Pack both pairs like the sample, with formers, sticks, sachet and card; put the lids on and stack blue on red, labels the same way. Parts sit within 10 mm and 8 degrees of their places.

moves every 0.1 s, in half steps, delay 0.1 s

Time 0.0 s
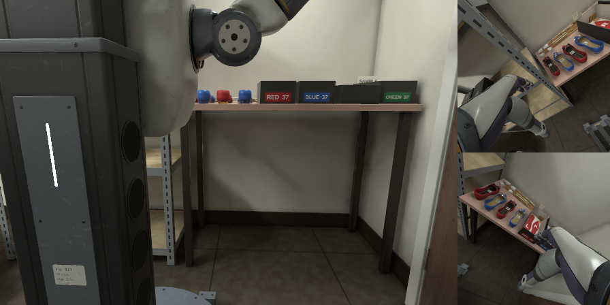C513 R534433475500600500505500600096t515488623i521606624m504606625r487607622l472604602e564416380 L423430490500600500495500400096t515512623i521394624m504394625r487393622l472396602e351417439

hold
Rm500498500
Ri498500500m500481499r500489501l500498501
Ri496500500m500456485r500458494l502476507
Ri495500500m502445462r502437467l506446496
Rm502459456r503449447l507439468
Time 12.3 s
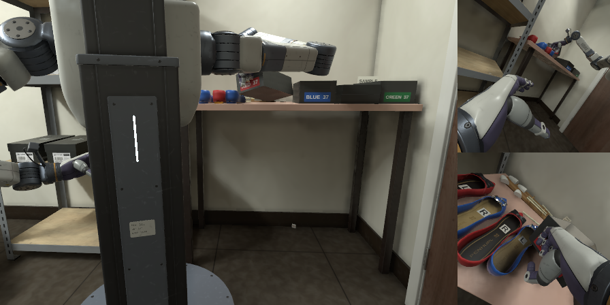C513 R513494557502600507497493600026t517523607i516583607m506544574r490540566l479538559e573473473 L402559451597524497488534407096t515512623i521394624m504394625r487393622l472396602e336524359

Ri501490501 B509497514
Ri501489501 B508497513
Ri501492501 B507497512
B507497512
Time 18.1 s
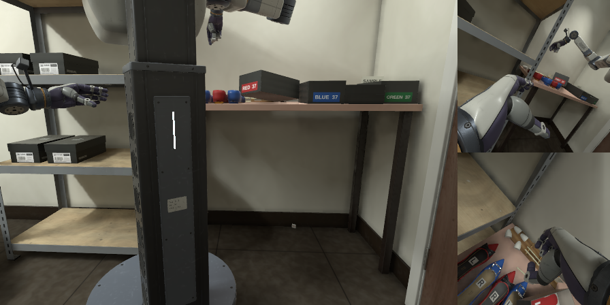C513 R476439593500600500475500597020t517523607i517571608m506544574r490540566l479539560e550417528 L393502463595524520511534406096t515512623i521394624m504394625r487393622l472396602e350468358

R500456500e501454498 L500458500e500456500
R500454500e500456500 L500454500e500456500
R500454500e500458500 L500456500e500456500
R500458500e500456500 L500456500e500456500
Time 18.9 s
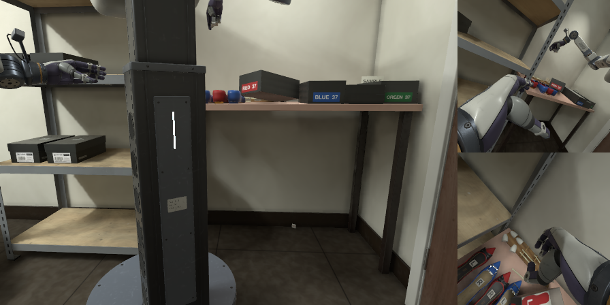C513 R476421593500600500475500597020t517523607i517571608m506544574r490540566l479539560e550400528 L393484463595524520511534406096t515512623i521394624m504394625r487393622l472396602e350451358

R502476501e502468497 L500476500e504472501
Re501484498
hold
hold
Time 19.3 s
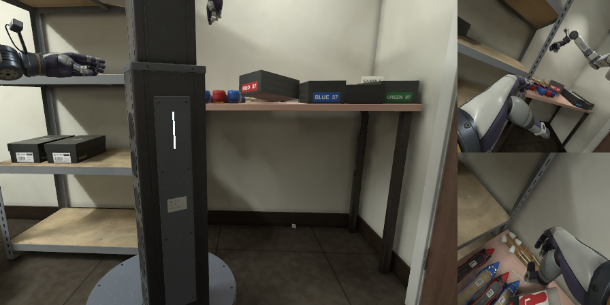C513 R477416593500600500475500597020t517523607i517571608m506544574r490540566l479539560e551393528 L393479463595524520511534406096t515512623i521394624m504394625r487393622l472396602e350445358

L500498500
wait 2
Rt500499501i500501502
Rt501495508i499508510
Rt501483516i498521516
Rt501472515i499527513
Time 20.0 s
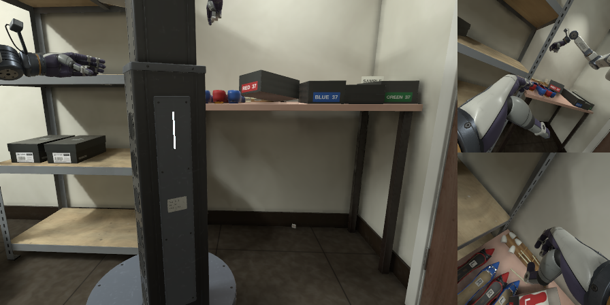C513 R477416593500600500475500597023t517521609i516574612m506544574r490540566l479539560e551393528 L393479463595524520511534406096t515512623i521394624m504394625r487393622l472396602e350445358

Rt501471508i500521506
Rt498483501i501510501
Rt497493499i500505499
Rt497497499i500503499
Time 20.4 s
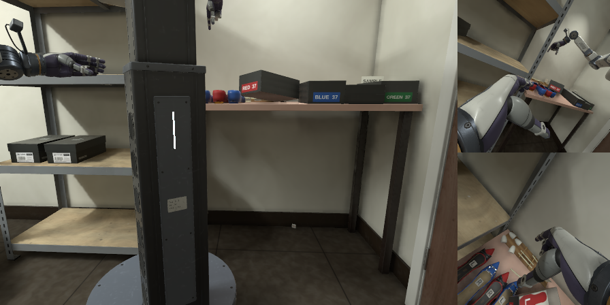C513 R477416593500600500475500597068t518490624i515603625m506544574r490540566l479539560e551393528 L393479463595524520511534406096t515512623i521394624m504394625r487393622l472396602e350445358

hold
R502502497500502500500t500513501i500492501
R512512494500508500500t500517501i500488501
R523524489500516497500t500515501i500488501
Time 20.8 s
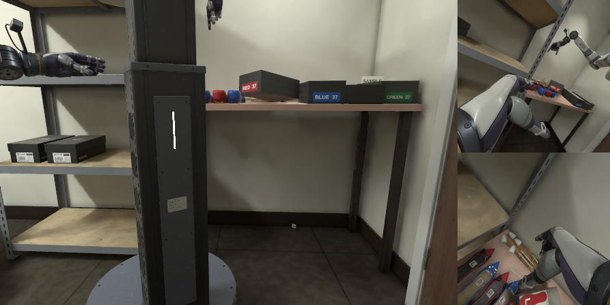C513 R477416593500600500476500597061t515495624i515599626m506544574r490540566l479539560e551393528 L393479463595524520511534406096t515512623i521394624m504394625r487393622l472396602e350445358

R532534483500522497500t500512500i500493499
R538542481500526497500t500514500i500491499
R543550477500530497500t500514500i500489500
R549554476498534496500t500511500i500488500
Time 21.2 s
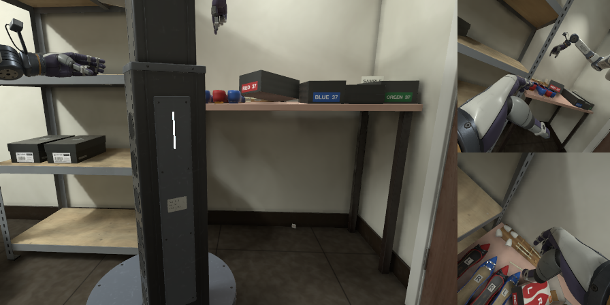C513 R484424589502600500492500600037t515513624i515586625m506544574r490540566l479539560e554394524 L393479463595524520511534406096t515512623i521394624m504394625r487393622l472396602e350445358

R550554474498536496500t500509500i500488500
R550556474498536496500t500508500i500488500
R550554474498536496500t500508500i500488500
R550554474498534496500t501505499i501492499r500500499l500500499
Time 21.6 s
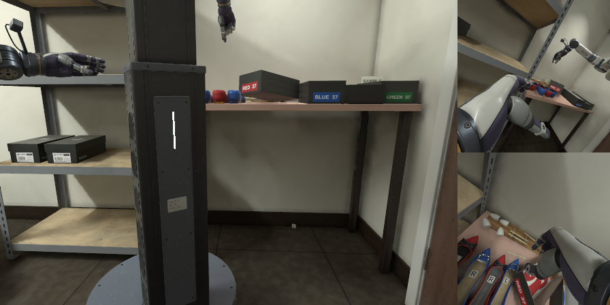C513 R494435584504600498517501599018t515524625i515571626m506543574r490540566l479539560e559395518 L393479463595524520511534406096t515512623i521394624m504394625r487393622l472396602e350445358

R549554476498534496500t500499500i500498500r500501500l501500500
R551554477498534496500t501506498i501492498r500500499
R549554476497536498500t502522493i503478492m500500497r500500498l500500498
R549554476497536498500t500501500i499500500m500500501r499500500l499500500
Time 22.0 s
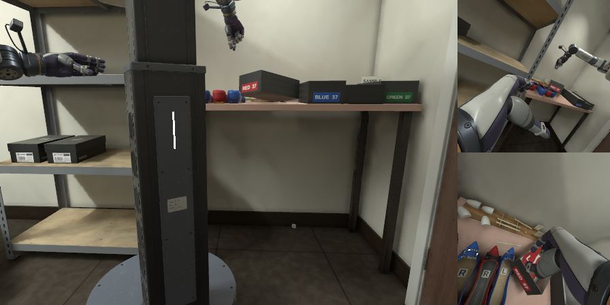C513 R504445579505600496540502592008t516530623i516563624m506543574r490540566l479539559e562395513 L393479463595524520511534406096t515512623i521394624m504394625r487393622l472396602e350445358

R550554474497534498500t500508498i500493498m500500499r500500499l500500499
R549554476497534498500t499490503i498511504m500500502r500500501l500500501
R549554476497534498500
R548552478497534498500
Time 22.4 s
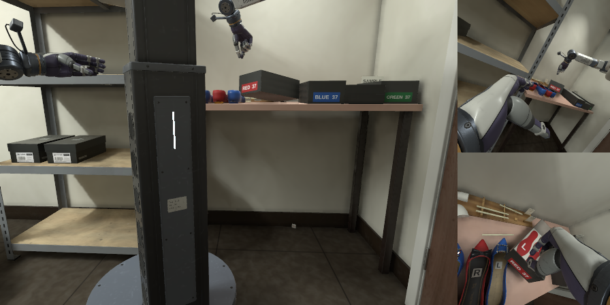C513 R514456574505600492561503579001t516535623i516559624m506543574r490540565l478539559e564395510 L393479463595524520511534406096t515512623i521394624m504394625r487393622l472396602e350445358

R541544480497528498500
R533534484497522498500
R525526489498518499500
R519518491498512499500
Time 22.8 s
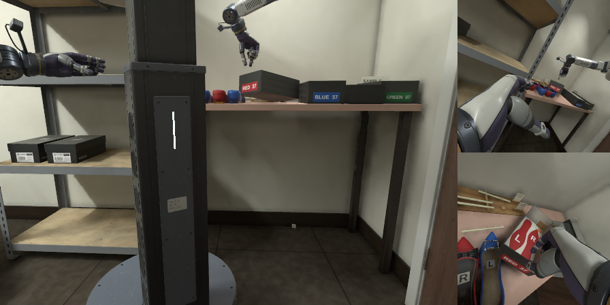C513 R522465570505599489575504566009t515530624i516563625m506544575r490540566l478539559e564394509 L393479463595524520511534406096t515512623i521394624m504394625r487393622l472396602e350445358

R509510494498506499500
hold
hold
R499514502
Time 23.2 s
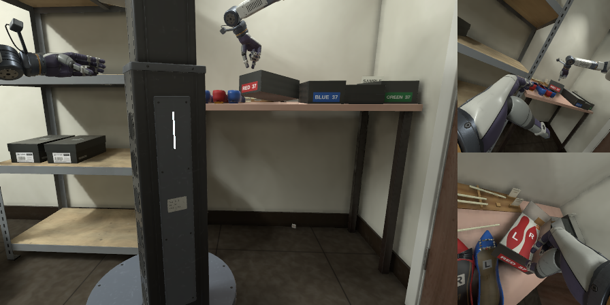C513 R523467569505599488577504563009t515529624i516563625m506544575r490540566l478539559e564394509 L393479463595524520511534406096t515512623i521394624m504394625r487393622l472396602e350445358

R499526502
R499534502
R499534502
R500534500
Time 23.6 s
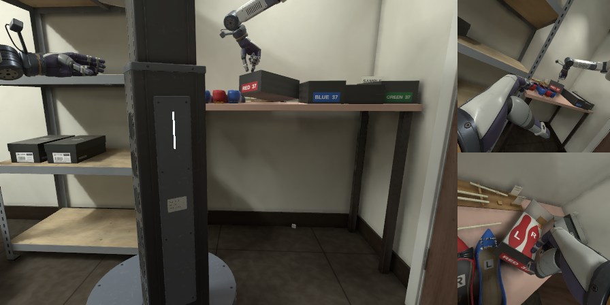C513 R523472570505599488577504563009t515529624i516563625m506544575r490540566l478539559e564395510 L393479463595524520511534406096t515512623i521394624m504394625r487393622l472396602e350445358

R500528500502498501500
R501518498
hold
hold
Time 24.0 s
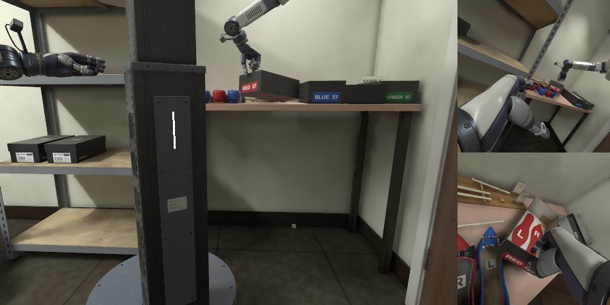C513 R523477570504599489577504564009t515529624i516563625m506544575r490540566l478539559e563396511 L393479463595524520511534406096t515512623i521394624m504394625r487393622l472396602e350445358

hold
Rt500504500i500496500
hold
Ri500495500
Rt499503500i500495500
